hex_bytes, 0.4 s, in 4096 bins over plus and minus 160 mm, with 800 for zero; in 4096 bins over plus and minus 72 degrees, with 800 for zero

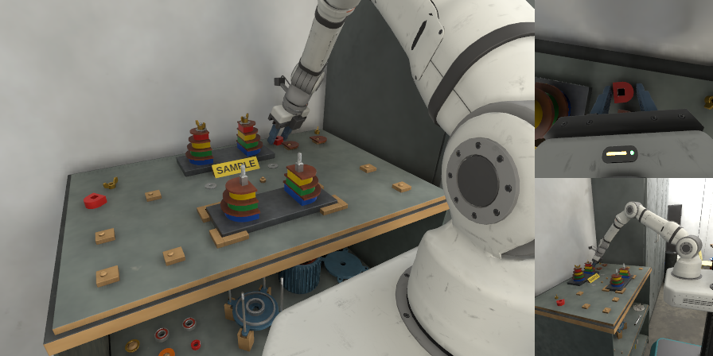R 28 343 930, -33 87 37, 76 1 65, 45. Base. Camera 372, -1 46 89, 100 1 0

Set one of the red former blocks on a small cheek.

800800800800800800C76800800800
